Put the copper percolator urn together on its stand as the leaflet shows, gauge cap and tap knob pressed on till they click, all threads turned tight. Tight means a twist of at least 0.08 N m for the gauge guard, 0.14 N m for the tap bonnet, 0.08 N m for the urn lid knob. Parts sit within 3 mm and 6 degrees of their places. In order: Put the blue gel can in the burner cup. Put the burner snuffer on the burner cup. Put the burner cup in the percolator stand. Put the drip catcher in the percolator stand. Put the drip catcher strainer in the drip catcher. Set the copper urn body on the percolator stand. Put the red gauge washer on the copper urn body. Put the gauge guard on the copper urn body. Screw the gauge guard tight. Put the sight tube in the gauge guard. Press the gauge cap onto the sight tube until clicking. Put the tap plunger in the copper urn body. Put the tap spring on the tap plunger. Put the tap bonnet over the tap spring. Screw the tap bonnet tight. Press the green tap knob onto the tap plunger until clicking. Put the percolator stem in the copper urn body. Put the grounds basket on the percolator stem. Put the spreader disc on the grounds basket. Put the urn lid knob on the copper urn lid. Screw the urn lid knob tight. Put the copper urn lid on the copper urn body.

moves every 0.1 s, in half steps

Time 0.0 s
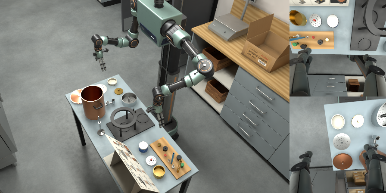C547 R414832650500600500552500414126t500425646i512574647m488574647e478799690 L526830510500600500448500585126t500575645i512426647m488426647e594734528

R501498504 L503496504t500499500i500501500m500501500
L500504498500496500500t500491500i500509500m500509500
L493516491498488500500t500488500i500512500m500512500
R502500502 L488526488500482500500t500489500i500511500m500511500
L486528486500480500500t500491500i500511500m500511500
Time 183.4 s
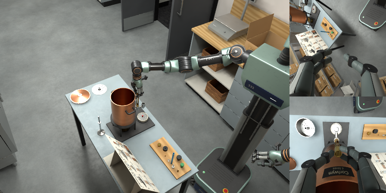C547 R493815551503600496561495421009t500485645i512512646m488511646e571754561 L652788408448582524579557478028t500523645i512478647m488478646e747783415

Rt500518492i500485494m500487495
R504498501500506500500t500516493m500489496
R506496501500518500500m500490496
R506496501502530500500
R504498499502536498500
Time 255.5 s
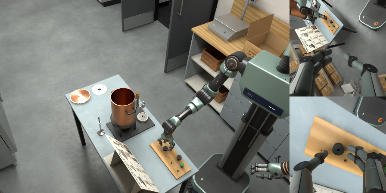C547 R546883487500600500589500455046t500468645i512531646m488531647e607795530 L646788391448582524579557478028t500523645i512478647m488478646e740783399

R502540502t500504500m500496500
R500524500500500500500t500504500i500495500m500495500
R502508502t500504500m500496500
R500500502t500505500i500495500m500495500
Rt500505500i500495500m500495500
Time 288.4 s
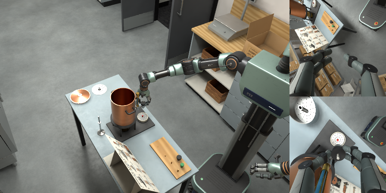C547 R504846558500600500597500477028t500477645i512521647m488523647e580764568 L645788391448582524579557478028t500523645i512478647m488478646e739783399

R504496499500546500500
R504496499500582502500
R502496500500600502500
R502496500500604500500
R502496500500602500500
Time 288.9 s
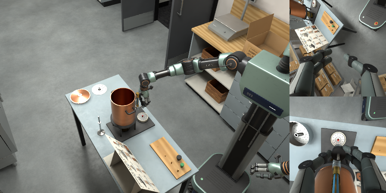C547 R505846558500600500567500426028t500477645i512521647m488523647e580764568 L645788391448582524579557478028t500523645i512478647m488478646e739783399

R500496500500604500500
R500496500500594502500
R500496500500582502500t500508497i500493498m500493498
R498496500500550500500t500503499i500497499m500498499
R498496500500512500500t500499500i500501500m500501500
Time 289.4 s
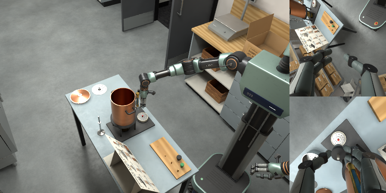C547 R505846558500600500487500401029t500477645i512521647m488523647e580764568 L646788391448582524579557478028t500523645i512478647m488478646e739783399

R498496502500464502500t500498500i500502500m500502500
R500496502500424502500t500497500i500504500m500504500
R502498502500400500500t500496500i500504500m500505500
R502498502500392500500t500496500i500505500m500503500
R504498499500392500500i500503500
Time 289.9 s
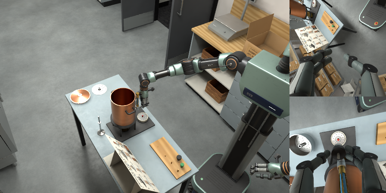C547 R504846558500600500552500414038t500472646i512526647m488528647e580764568 L645788391448582524579557478028t500523645i512478647m488478646e739783399

R504498499500394500500t500505500i500494500m500495500
R504498499500400500500i500494500
R502496502500416500500i500494500m500495500
R502496502500450500500t500506500i500494500m500495500
R502498500500492500500t500501499i500498499m500499499
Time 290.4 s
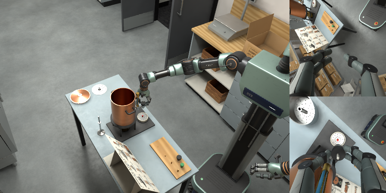C547 R504846558500600500597500474031t500476646i512522647m488524647e580764568 L645788391448582524579557478028t500523645i512478647m488478646e739783399

R502498500500542500500t500505498i500496498m500496498
R504498499500582500500t500509497i500493497m500493498
R502496500500600502500t500508497i500494498
R502496500500602502500t500508498m500494499
R502496500500602500500
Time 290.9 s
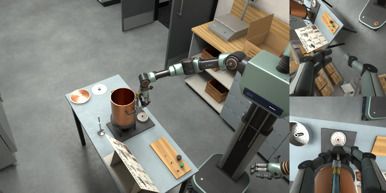C547 R504846558500600500567500426028t500477645i512521646m488523646e580764568 L645788391448582524579557478028t500523645i512478647m488478646e739783399

R500496500500592500500t500508498i500493498m500493498
R500496500500580500500t500509497i500492498m500492498
R500496500500566500500t500510497i500491498m500491498
R500496500500550500500
R500496500500536502500
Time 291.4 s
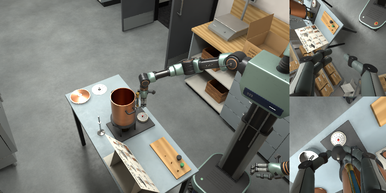C547 R505846558501600500495500400028t500477645i512521647m488523647e580764568 L645788391448582524579557478028t500523645i512478647m488478646e739783399

R498496502500520502500
R498496502
hold
hold
R502498502500500500500
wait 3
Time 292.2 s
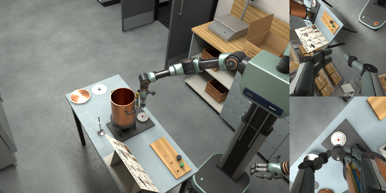C547 R505846558500600500486500401027t500477645i512521647m488523647e580764568 L645788391448582524579557478028t500523645i512478647m488478646e739783399

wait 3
R502498500
Rt500507498i500494498m500494498
R500498500t500502500i500498500m500498500
R498496500500494500500t500499500i500501500m500501500
R498496500500466502500t500498500i500502500m500503500
R500498500500434502500t500497500i500504500m500504500
R500498502500418500500t500496500i500505500m500505500
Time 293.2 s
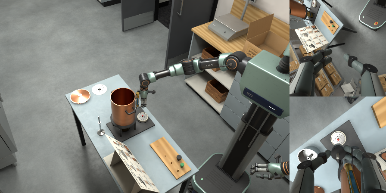C547 R504846558500600500511500401033t500474646i512523647m488525647e580764568 L645788391448582524579557478028t500523645i512478647m488478646e739783399

R502498502500424500500t500501500i500498500m500495500
R504498499500456500500t500501500i500498500m500495500
Rt500501500i500498500
R504496499500500500500t500501499i500498499m500499499
R502496502500508500500t500505499i500495499m500497499
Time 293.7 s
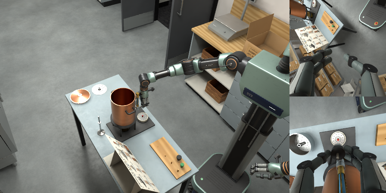C547 R504846558500600500545500411032t500474646i512524647m488523647e580764568 L645788391448582524579557478028t500523645i512478647m488478646e739783399

R502498502500530500500t500507498i500494498m500495498
R502498502500550500500t500505499i500495499m500496499
R502496500500558500500m500496499
R502496500500556502500t500505499i500495499m500495499
R500498500500550502500t500506498m500494498
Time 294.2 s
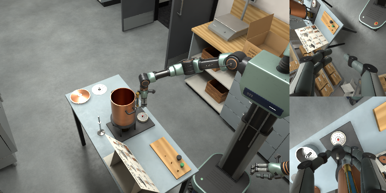C547 R505846558500600500506500400029t500476645i512521647m488522646e580764568 L645788391448582524579557478028t500523645i512478647m488478646e739783399

R502498502500542500500t500508498i500494498m500493498
R502498502500524500500t500509497i500493498
Rt500510497i500492498m500492498
hold
hold
R502498502500502500500t500507498i500494498m500494499
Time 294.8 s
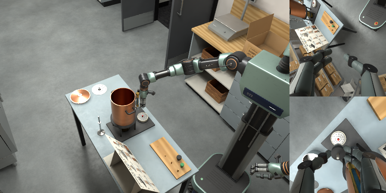C547 R504846558500600500487500401028t500477645i512521647m488522646e580764568 L645788391448582524579557478028t500523645i512478647m488478646e739783399

R502498502500498500500t500502500i500498500m500498500
R502498500500468500500t500499500i500501500m500501500
R502498500500436500500t500498500i500502500m500502500
R502498502500420500500t500496500i500503500m500504500
R502498502500424500500t500502500i500497499m500499500
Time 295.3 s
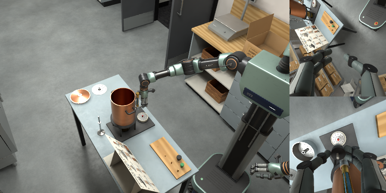C547 R504846558500600500525500403033t500474645i512524647m488524647e580764568 L645788391448582524579557478028t500523645i512478647m488478646e739783399

R502498500500452500500t500507499i500494499m500495499
Rt500512497i500490498m500491498
Rt500509497
R504496501500506500500t500507498i500493498m500495499
R502496502500528500500t500508498i500492498m500494499
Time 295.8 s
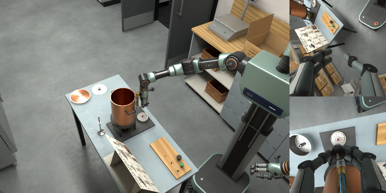C547 R504846558500600500541500409028t500477645i512522647m488522646e580764568 L645788391448582524579557478028t500523645i512478647m488478646e739783399

R502496502500548500500
R504496499500556502500t500509497m500493498
R504496499500556502500i500491497m500492497
R502498500500552500500t500510497
R500498500500542500500i500493498m500491497
